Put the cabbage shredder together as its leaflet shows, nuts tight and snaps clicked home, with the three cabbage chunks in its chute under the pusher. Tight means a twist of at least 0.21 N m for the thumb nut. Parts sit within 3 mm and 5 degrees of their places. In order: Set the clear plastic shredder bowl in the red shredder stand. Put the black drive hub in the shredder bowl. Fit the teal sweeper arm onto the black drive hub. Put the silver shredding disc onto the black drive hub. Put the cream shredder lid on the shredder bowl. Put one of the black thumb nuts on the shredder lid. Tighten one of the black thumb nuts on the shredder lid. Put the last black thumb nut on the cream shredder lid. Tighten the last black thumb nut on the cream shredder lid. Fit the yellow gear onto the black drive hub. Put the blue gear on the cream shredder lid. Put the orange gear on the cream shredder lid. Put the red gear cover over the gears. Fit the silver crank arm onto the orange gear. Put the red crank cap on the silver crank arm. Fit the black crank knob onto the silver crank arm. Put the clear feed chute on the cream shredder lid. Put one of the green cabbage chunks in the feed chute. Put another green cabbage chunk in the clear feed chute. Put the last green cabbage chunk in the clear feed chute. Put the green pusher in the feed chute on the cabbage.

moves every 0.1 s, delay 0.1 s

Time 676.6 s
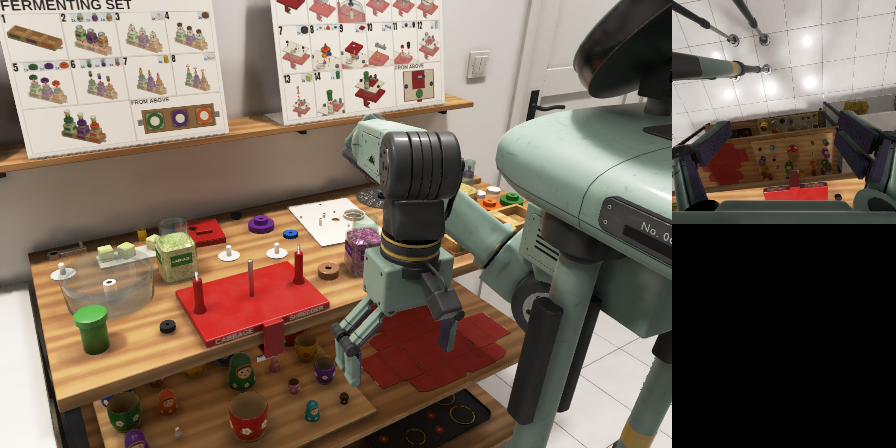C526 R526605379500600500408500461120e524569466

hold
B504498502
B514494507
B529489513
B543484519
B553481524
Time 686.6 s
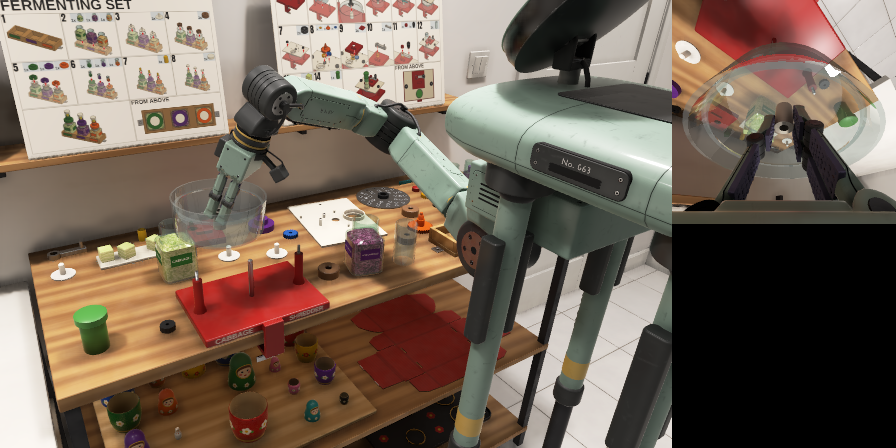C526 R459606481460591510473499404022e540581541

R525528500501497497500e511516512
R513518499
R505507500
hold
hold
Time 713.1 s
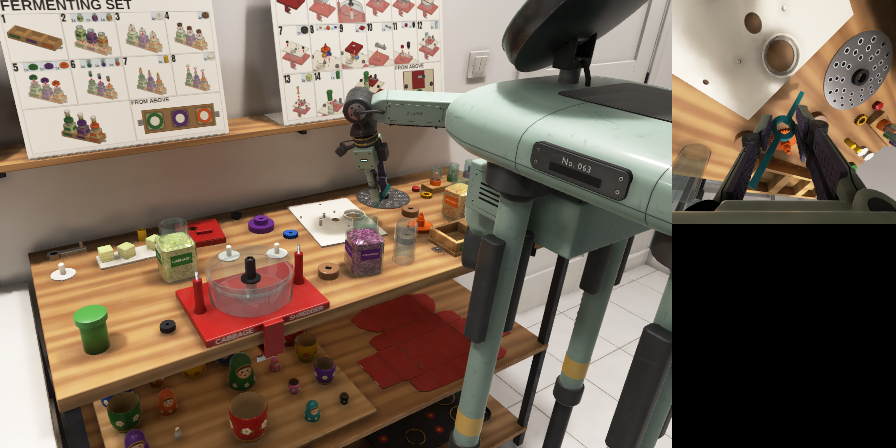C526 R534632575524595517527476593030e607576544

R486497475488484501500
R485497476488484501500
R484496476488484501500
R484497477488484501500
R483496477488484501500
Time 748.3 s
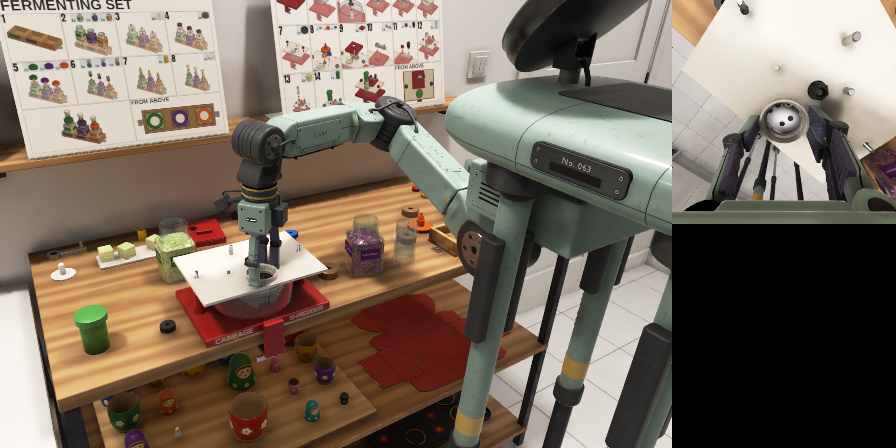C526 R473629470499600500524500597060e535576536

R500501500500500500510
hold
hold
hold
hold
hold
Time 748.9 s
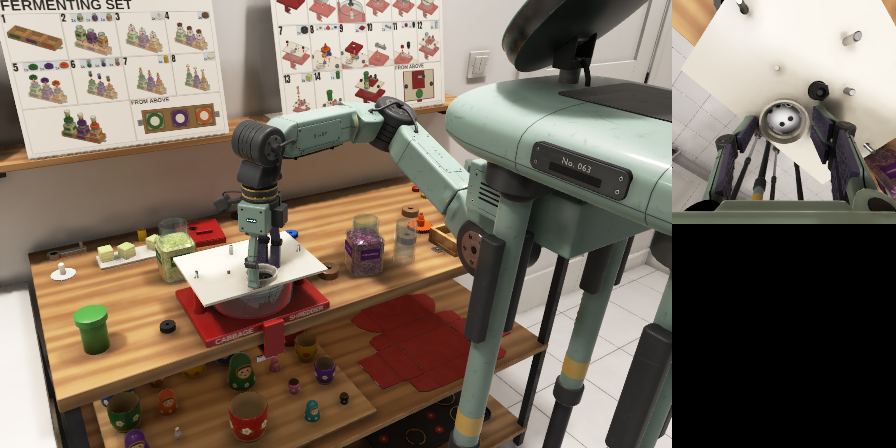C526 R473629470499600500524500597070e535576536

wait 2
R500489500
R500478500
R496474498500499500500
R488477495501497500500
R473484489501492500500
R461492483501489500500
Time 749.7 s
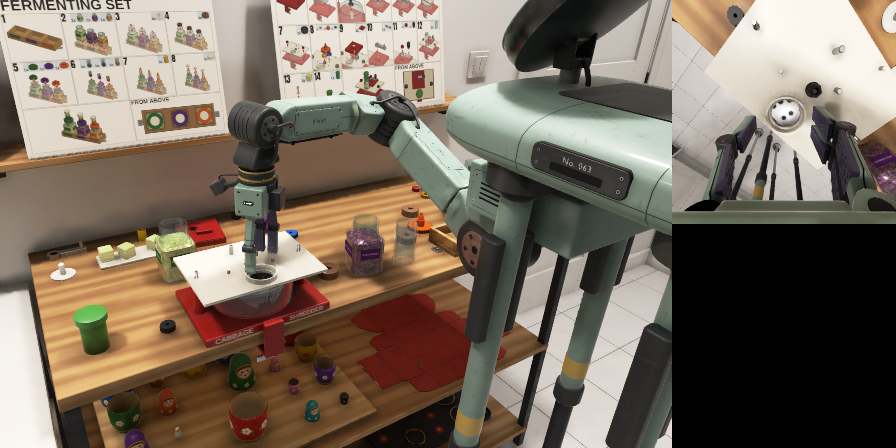C526 R470619469499600501521500598070e531572531

R453498480500487499500
R451501479501486500500
R450506479501486501500
R451511479501486501500
R454520482500486500500
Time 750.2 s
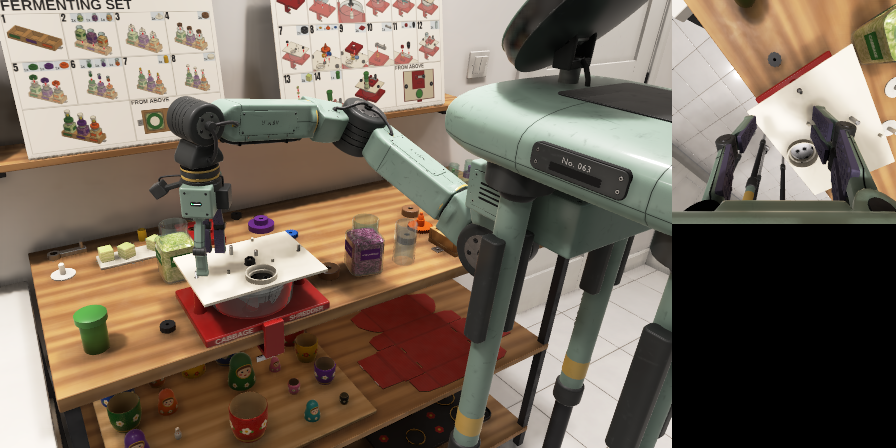C526 R448618460500600501499499600070e515574517

R459528486500486501500
R469540492500487501500
R481547499499489501500
R492546505499492501500
R498538507499495501500
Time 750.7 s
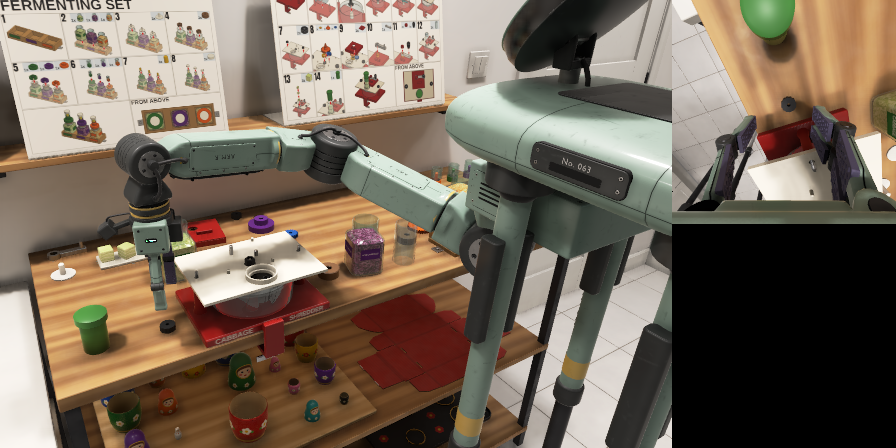C526 R429637455500600501475499597070e503587507

R501523505500497500500
R501509502
hold
hold
R500500500500500501474
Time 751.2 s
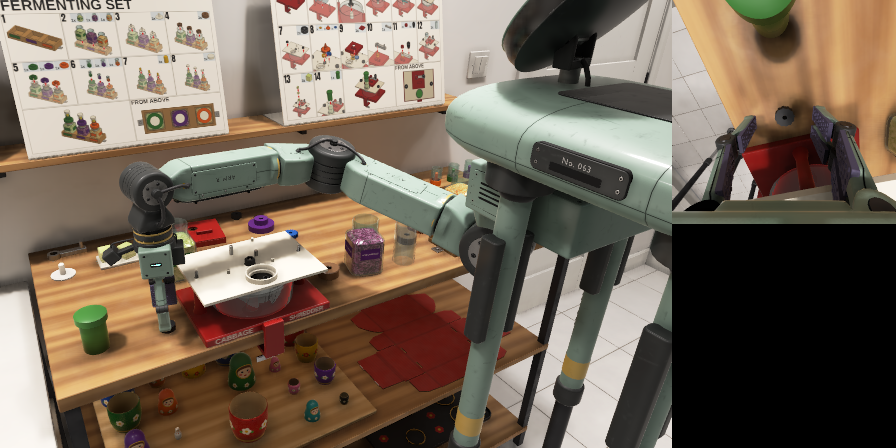C526 R429645457500600501472500596070e503590508

hold
R500500500500500500500
hold
hold
hold
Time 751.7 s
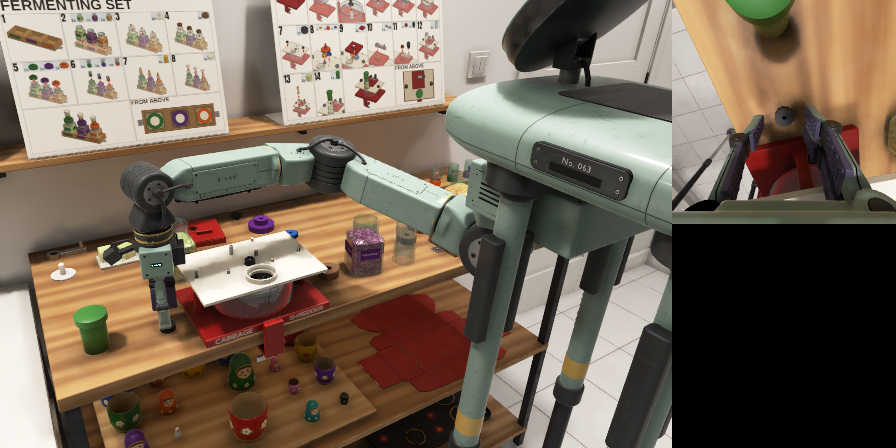C526 R429645457500600501472499596046e503590508

R500502500
R501509500
R501516501
R501519501
R501517501
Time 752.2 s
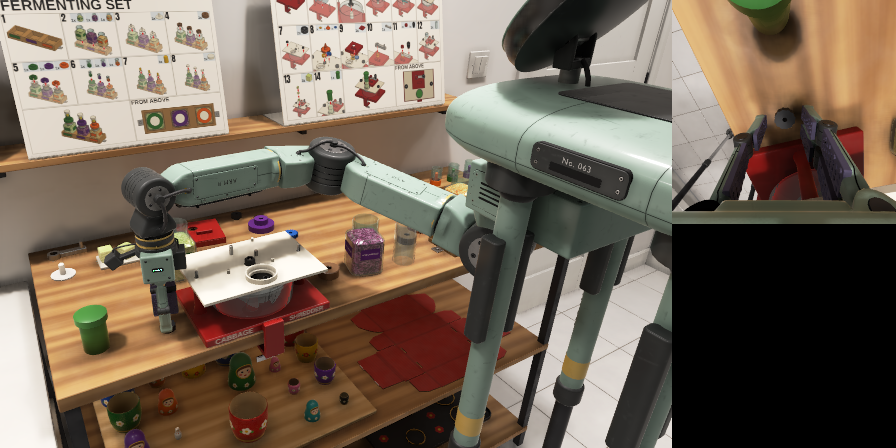C526 R430648457500600501472499596044e503592509

R501511500
hold
R500502500
hold
R500502500500500500460
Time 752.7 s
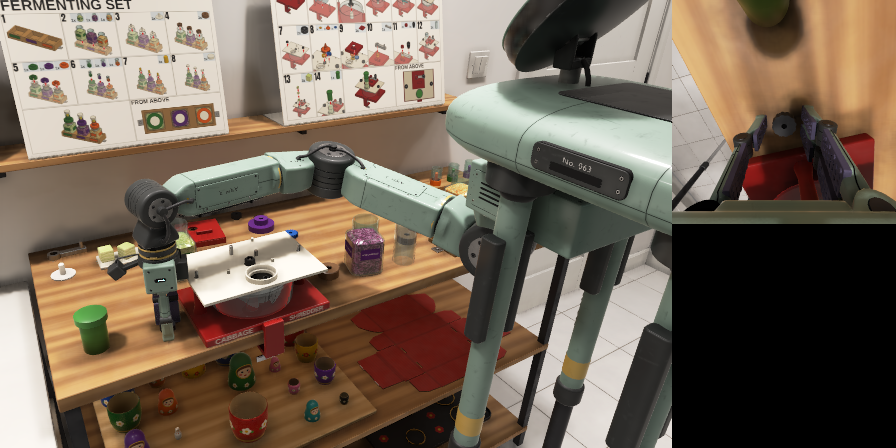C526 R430652457500600500472499596044e503594510

R500500500500500500460
R500498500500500500460
R500498501500500500462
R500498500
hold
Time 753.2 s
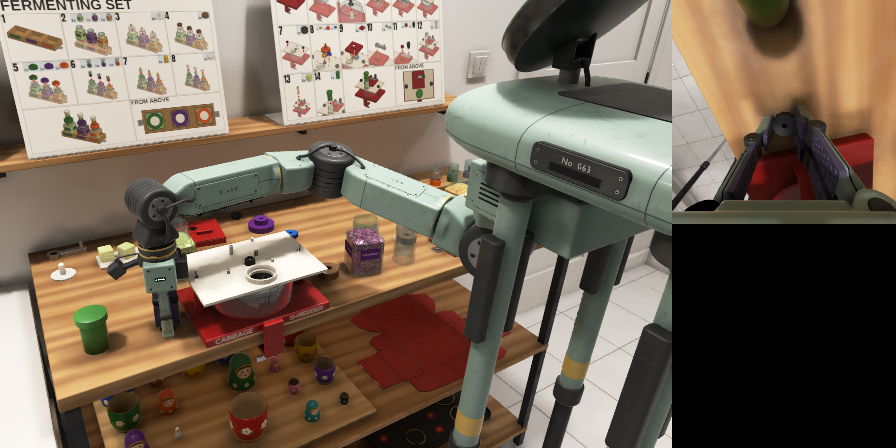C526 R430652457500600500472500596026e503594510

hold
hold
R500488500
R500476500500499500500
R498463502500497500500
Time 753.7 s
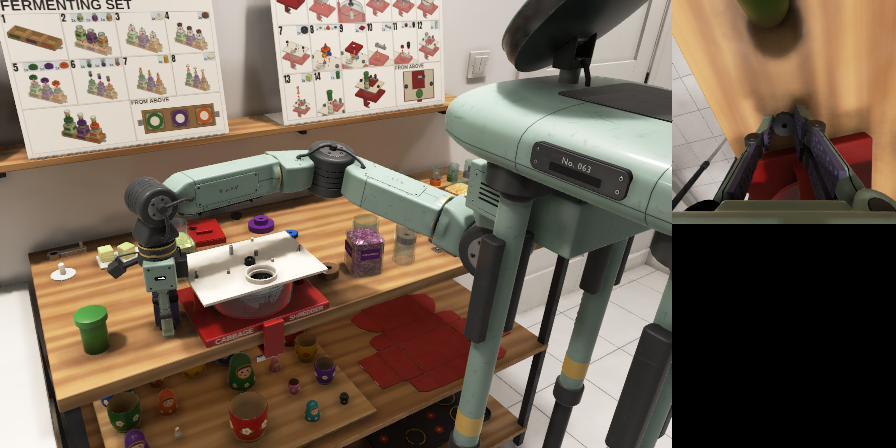C526 R430650457500600500471500596025e504593510

R498458504501494500500
R501454508501491500500
R506456511500490500500
R516464516500490500500
R525474519500489500500e518491524
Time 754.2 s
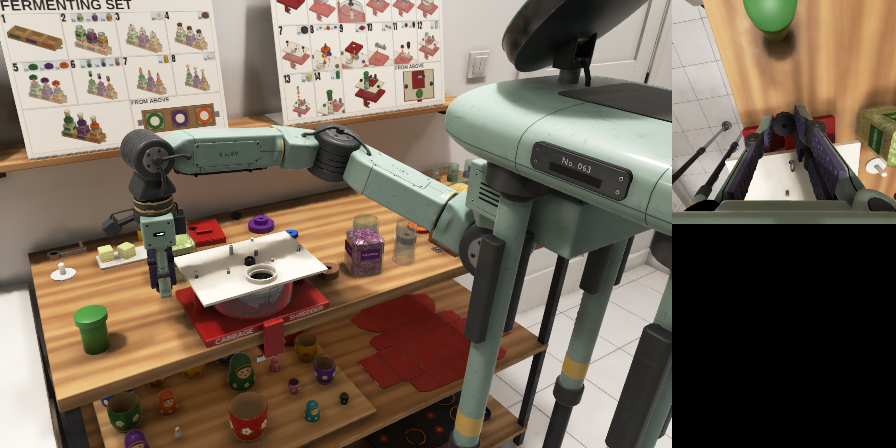C526 R431627461499600500459500591025e507581511

R528488518500490499500
R525498515500493499500
R517502509500496499500
hold
hold
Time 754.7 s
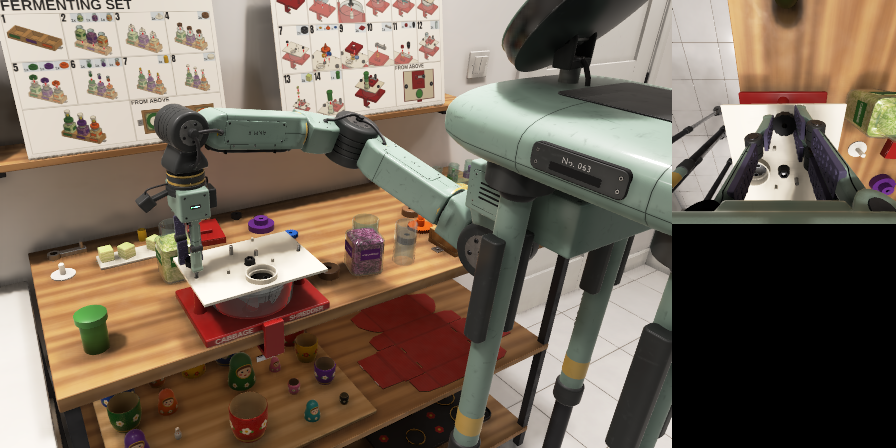C526 R443623468499600501448499585025e514581520

hold
hold
R500501500
R500503500
R499504500
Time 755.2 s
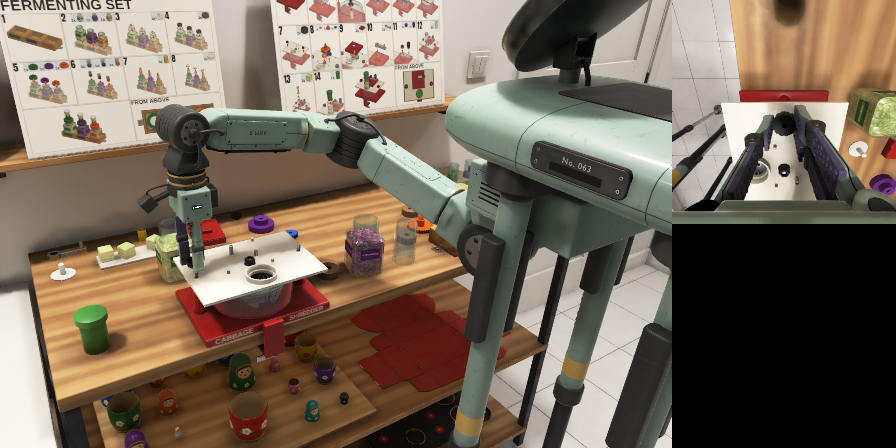C526 R443623468499600500448499585025e514581520

R499504500
R500504499
R500504499
R500504500
R500505500
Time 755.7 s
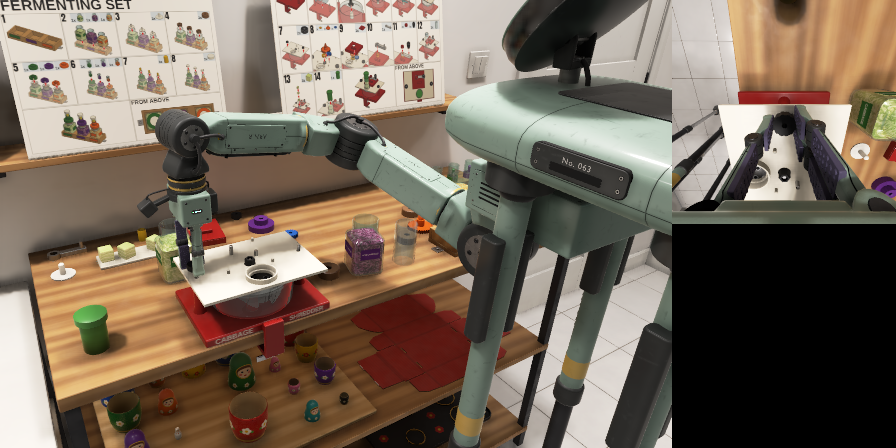C526 R443625467499600500448499585025e514582520

R500506500
R500500500
hold
hold
hold
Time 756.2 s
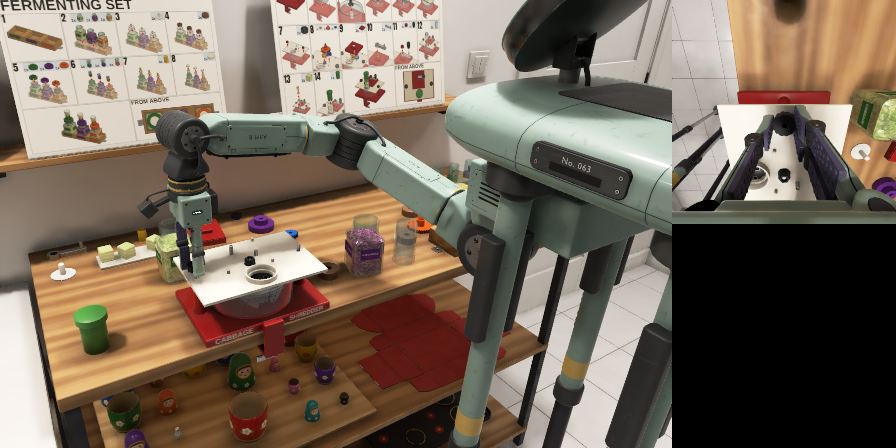C526 R443625468499600500448499585025e514582520

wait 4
R500501500
R500503500
R500504500
R499504499
R499503499
R499503499499500500500
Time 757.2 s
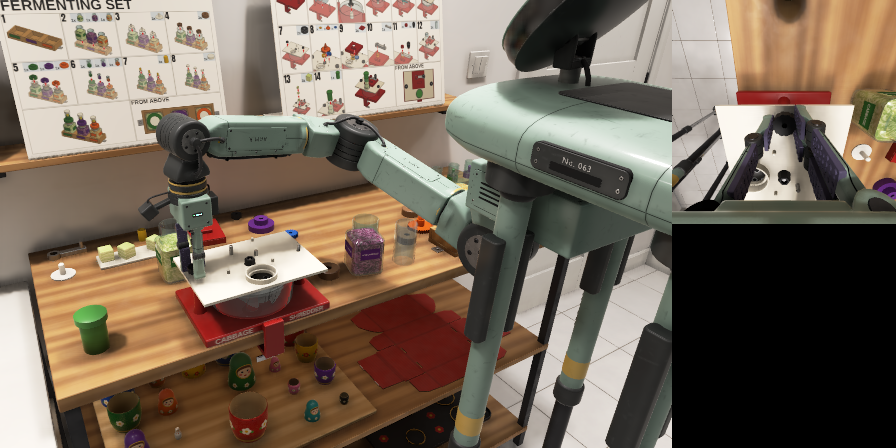C526 R443627468500600501448499585025e514582521

hold
hold
R499501499
R499502499
R499503499
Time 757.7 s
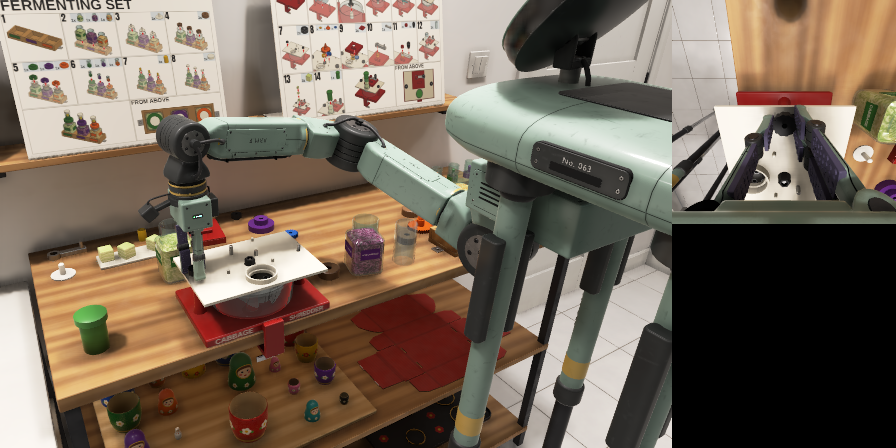C526 R443628468500600500448500585025e514583521

hold
R499503499
hold
hold
hold
R500503500
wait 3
R499503500
R500503500
hold
R501503500
R500503499
hold
R499503498
R499503499
hold
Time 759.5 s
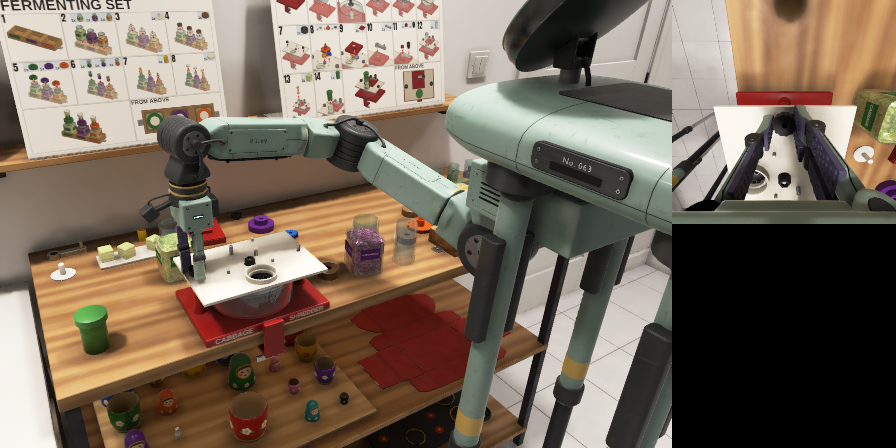C526 R443628468500600500448500585025e514583521

R498503500
hold
hold
R499503501
R499503502
R499503501
hold
R501503501
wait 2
R501503500
R502503499
hold
R502503498
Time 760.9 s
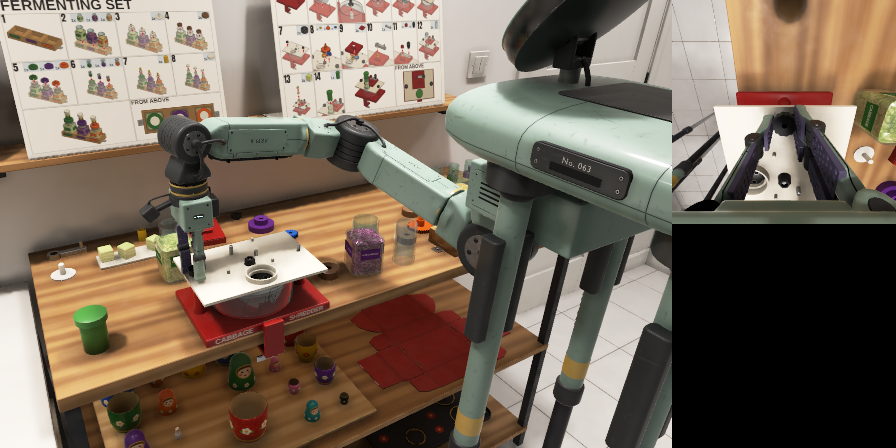C526 R443628468499600499448500585025e515583521

hold
R501503497
R501503496
R500503496
hold
R499503496
R498503496
R498503497
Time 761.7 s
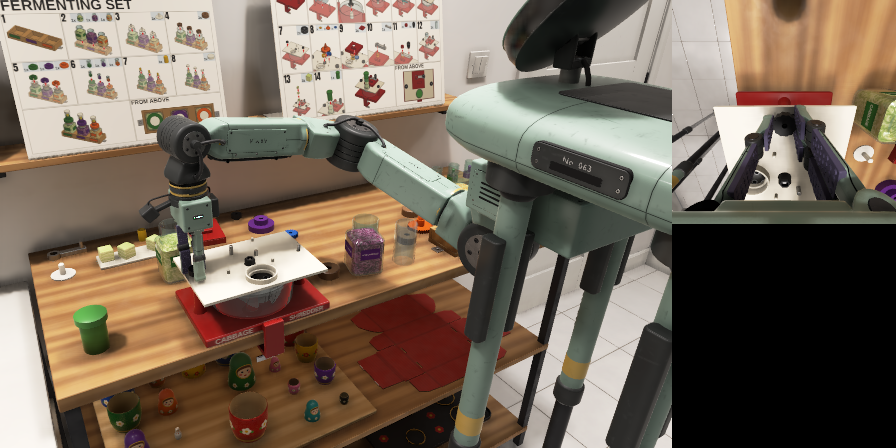C526 R443628468500600500448500586025e514583521

R498502499
R499503500
R499503501
R500503502
R501503502
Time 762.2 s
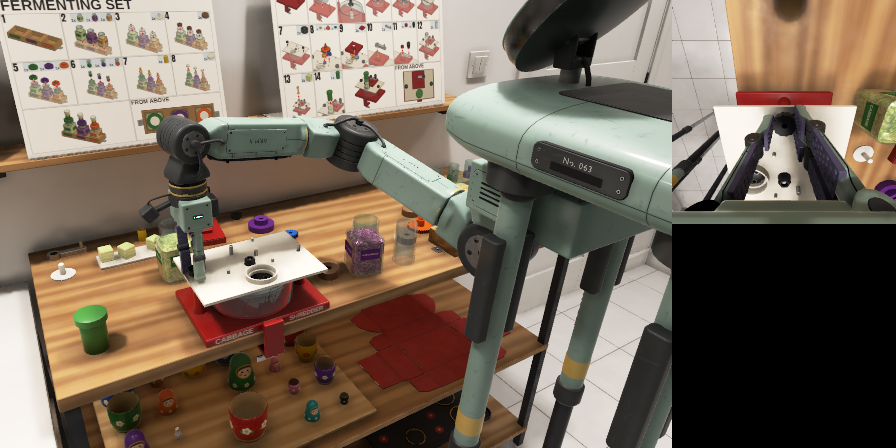C526 R443628468500600500448500585025e514583521

R501503502500501500500
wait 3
R501503503
R501503504
R501503505
hold
R501503506
R500504505
R500504503
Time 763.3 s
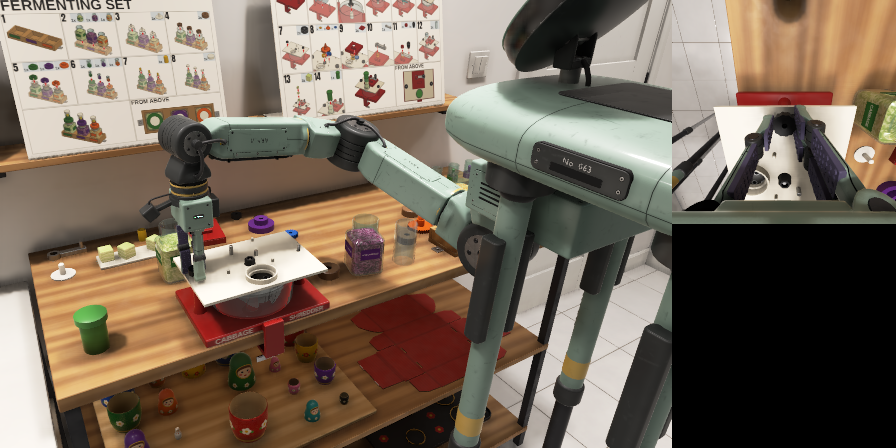C526 R443628468499600499448500586025e515583522

R499504502
R499503501
R499501500
R499500499500500500500
hold
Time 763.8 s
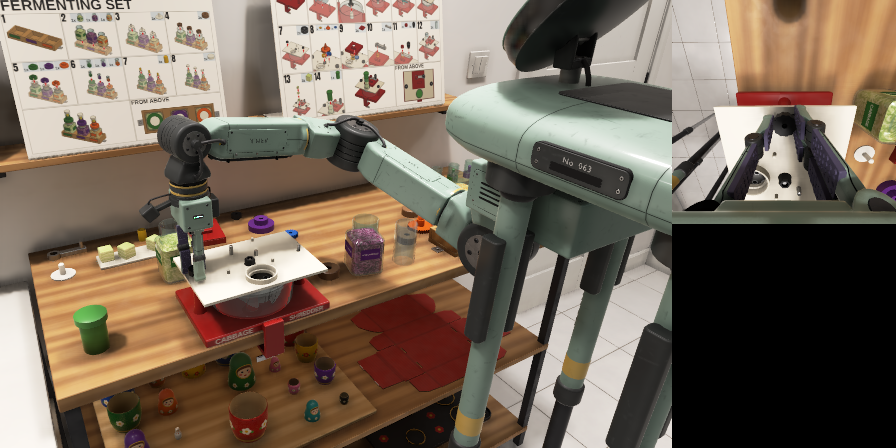C526 R443628468499600500448500586025e515583521

R500502499
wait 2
R500503499
R501503499
hold
R502503500
R503503500
R504503499
R505503500
hold
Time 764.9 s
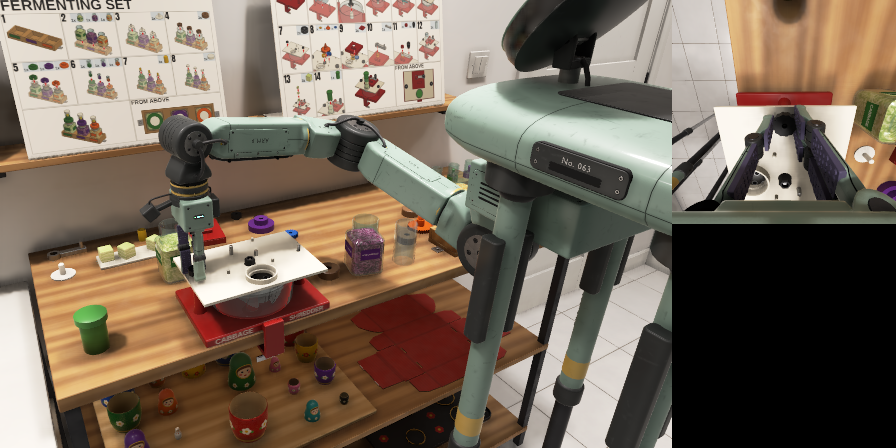C526 R443628468498600499449500586025e515583522

hold
R503503500
R500503500
R498503500
R497503500
R496503500
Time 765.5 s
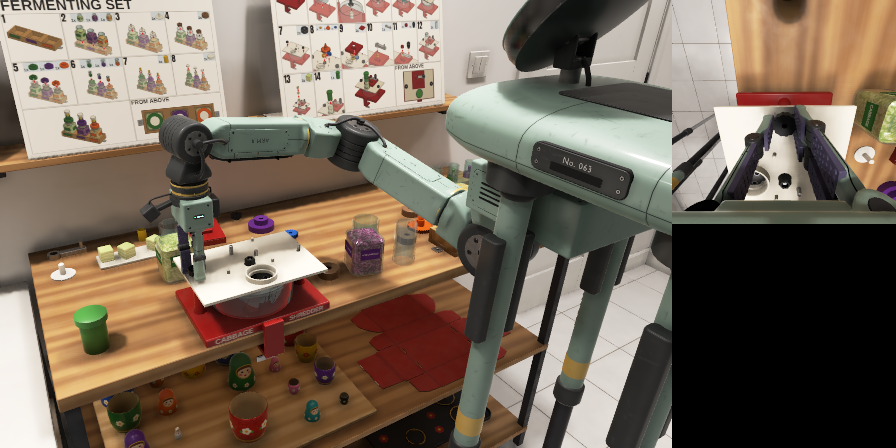C526 R443628468499600499448500586025e515583522

hold
R497503501
R499503501
hold
R499503500500500500500
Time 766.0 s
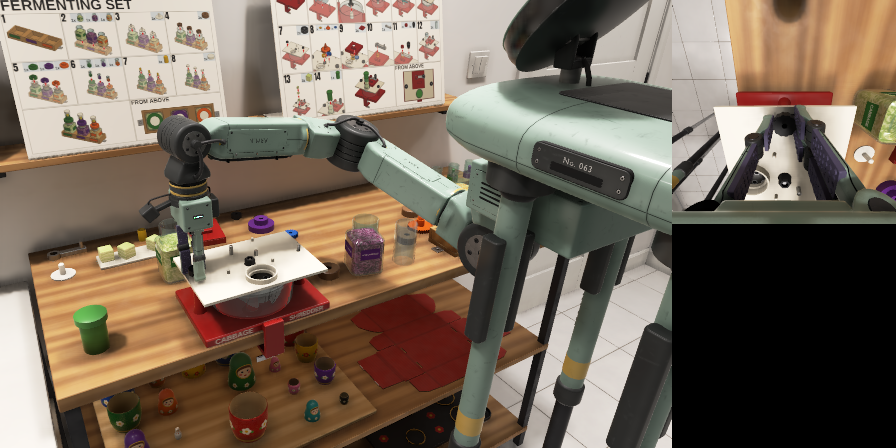C526 R443628468499600500448500586025e514583521

R500503496
R499502495
R498500495500500499500
R498500494
R498501494
R499502495
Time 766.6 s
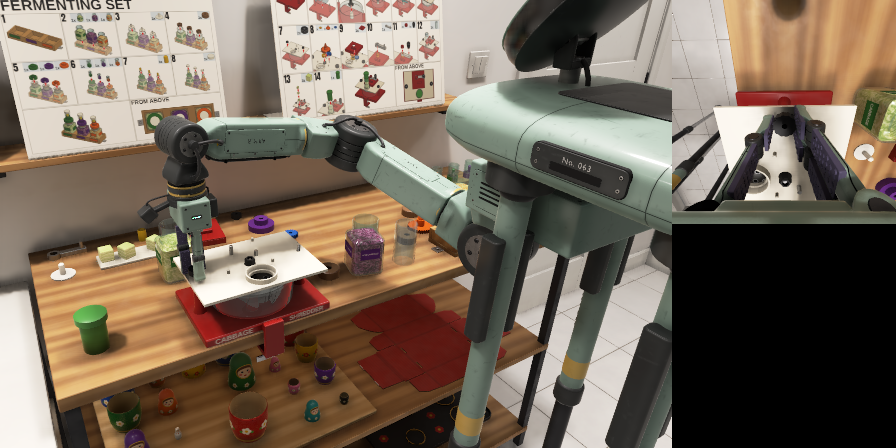C526 R443628468501600501449500586025e514583520

R500502497
R500502498
R501502500
R501503501
R501503501
R501503502
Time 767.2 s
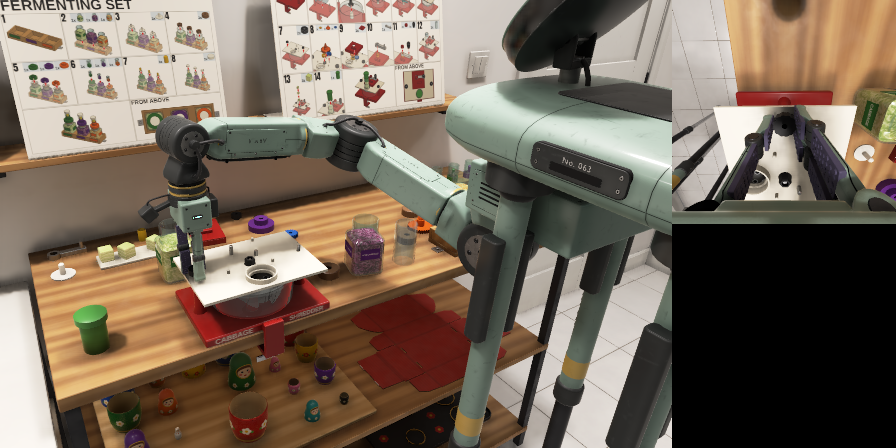C526 R443628468500600500449500586025e514583521

hold
R500503502
R500503502500501500500
hold
R499503502
R498503503
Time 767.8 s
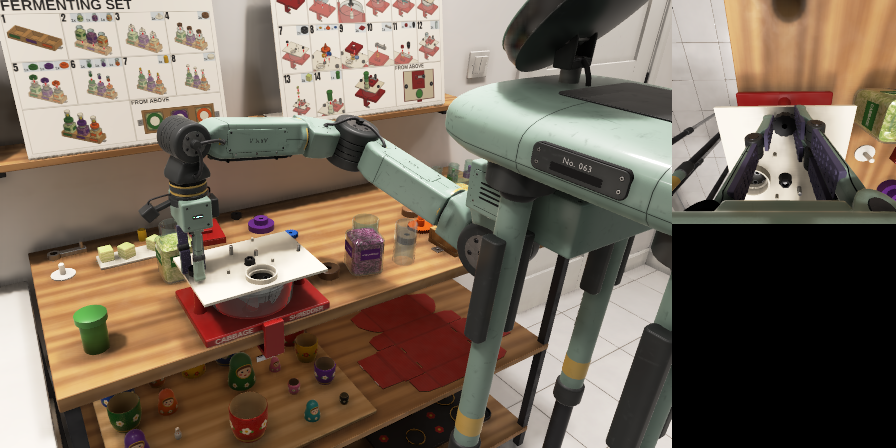C526 R443628468500600500449500586025e515583521

R497503503
hold
R495503504
R495503505
R496502504
R498500503
R500500502
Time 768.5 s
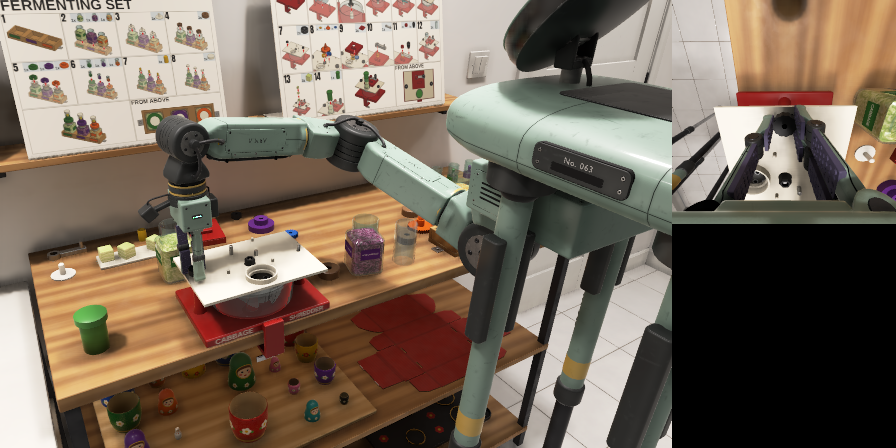C526 R443628468500600499449501586025e514583521

R501501501
R502502501
hold
R502503500
R501503500501499500500
hold
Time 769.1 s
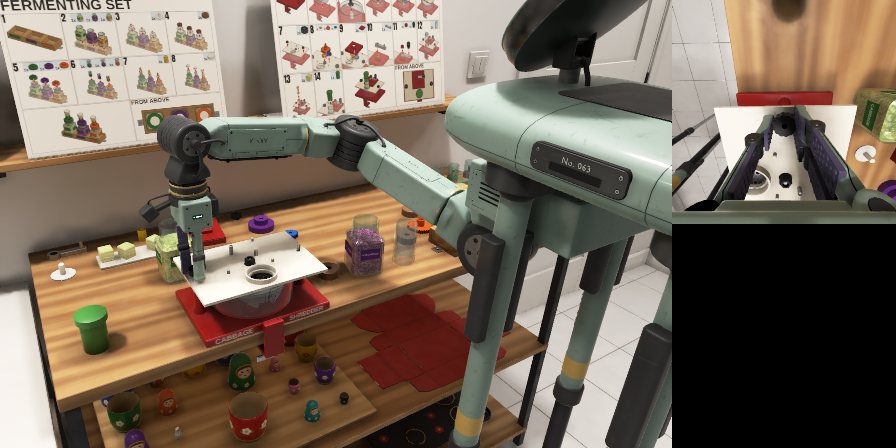C526 R443628468500600499449500586025e515583521

R500503500
R499503500
hold
R500503501
R500503502
R499503503
R500503503
R500503504
R500503506
R501503507
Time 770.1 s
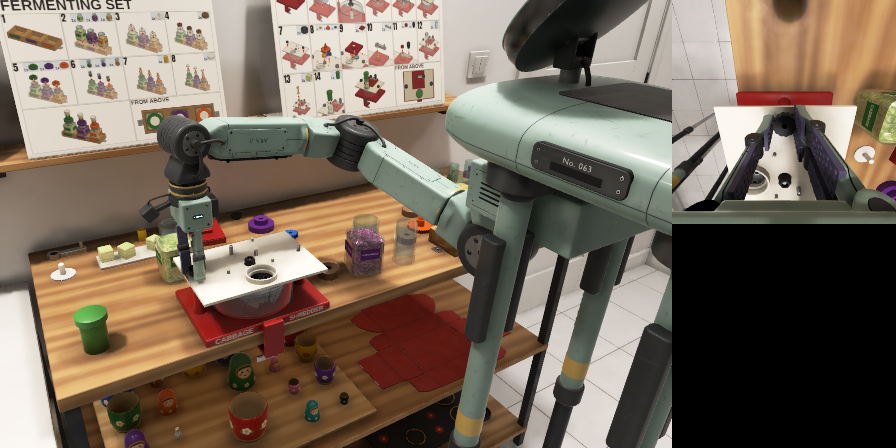C526 R443628468500600499448500586025e515583521

hold
R502503507
R501503505
R501504503
R500504502
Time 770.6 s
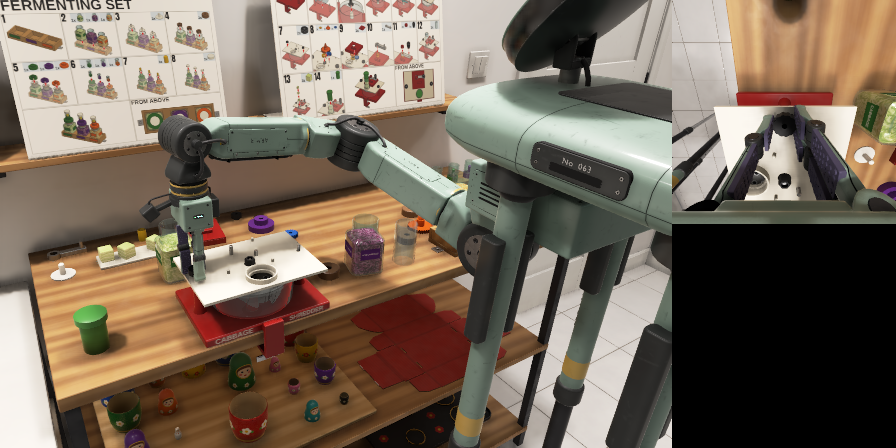C526 R443628468499600499448500585025e515583522

R499503500
R499504499501500499500
R498503499
R498503498
hold
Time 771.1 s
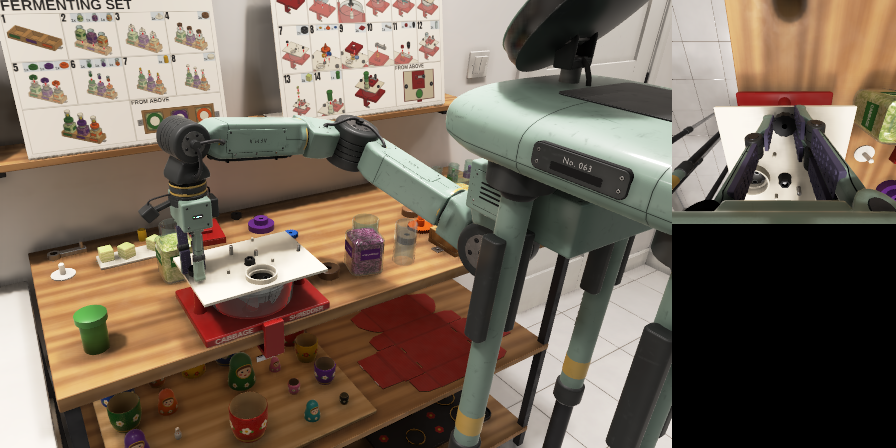C526 R443628468500600500448500586025e514583521

R499503499
R500503499
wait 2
R501503498
R502503498
hold
R504503498
R505502497
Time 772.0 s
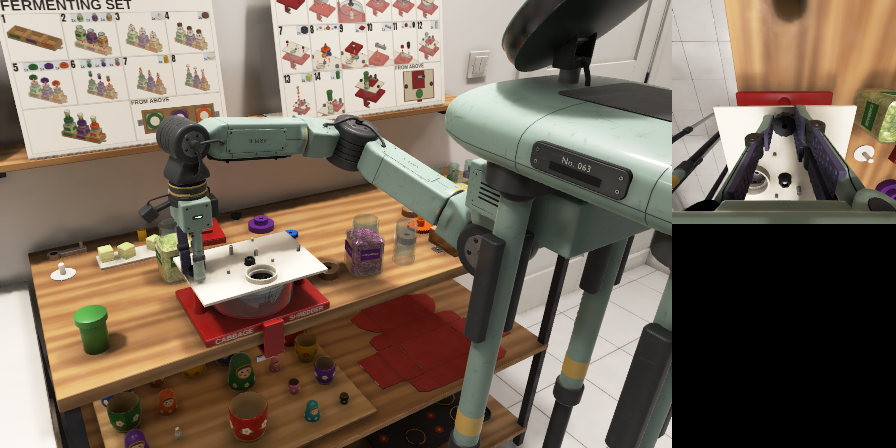C526 R443628468500600500448500586025e514583521

R506502496
R505501496
R503500497
R500499498
R498499499
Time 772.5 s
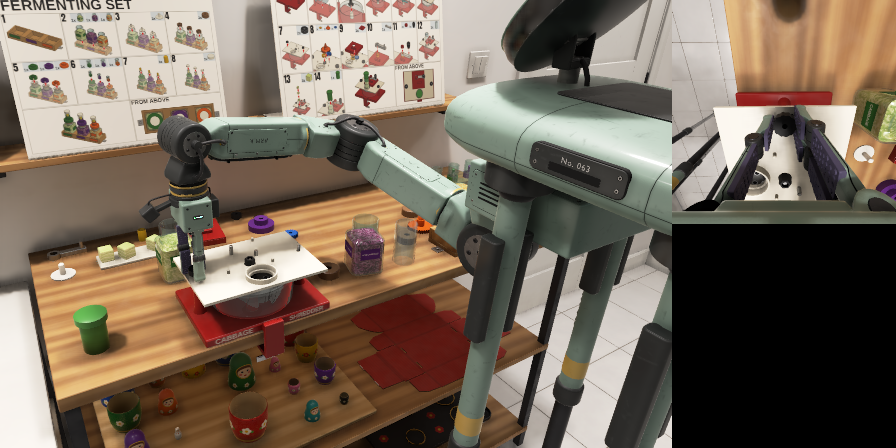C526 R443628468499600500449500586025e515583521

R497501500500499499500
R497502500
R497504500
R498504500
R499504500
R500503500
R501501501499501500500
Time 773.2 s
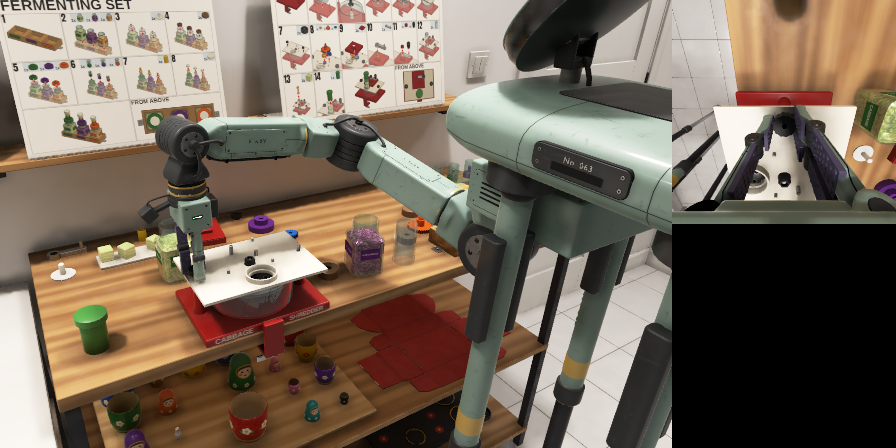C526 R443628468500600501448500585025e514583520

R501500501
R502501501
R502502501
R501502500
R502503500
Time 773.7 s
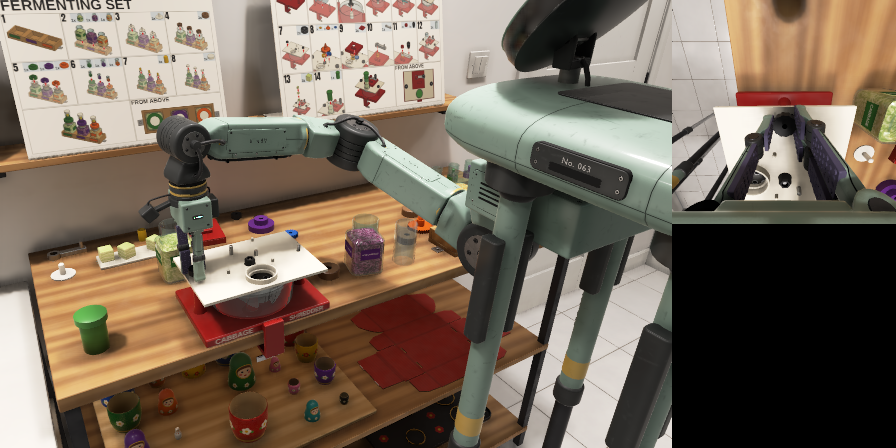C526 R443628468500600500449500586025e514583521

R502503499
hold
R502503498
R502503497
R502503496
hold
hold
R500500500500500500500
hold
hold
hold
R500500500
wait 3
R500500500500500500511
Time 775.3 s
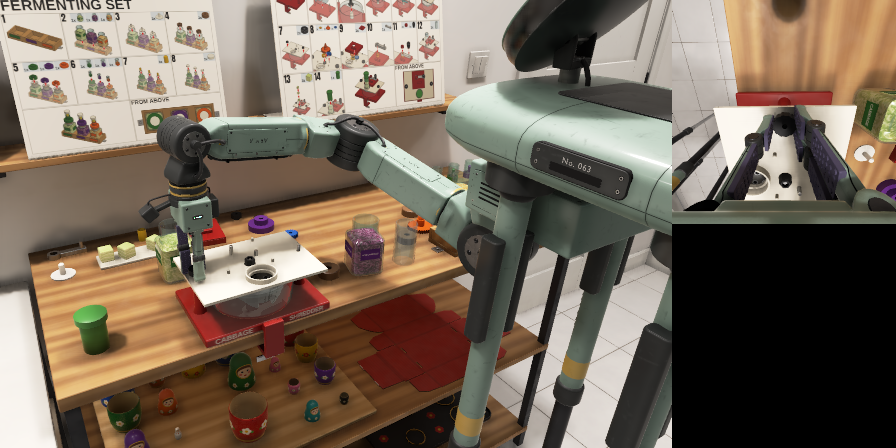C526 R443628468500600500449500586025e514582521

hold
hold
hold
R500500500500498500500
R501501499500481500500
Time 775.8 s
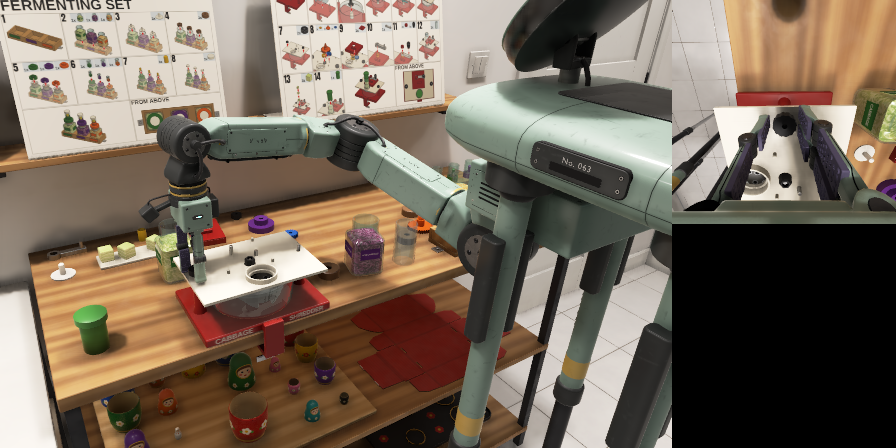C526 R443628468500600500449500586036e515582521

R501503497500460500500
R501503497500446500500
R500502498500444500500
R500500500500443500500
R500500500500443500500
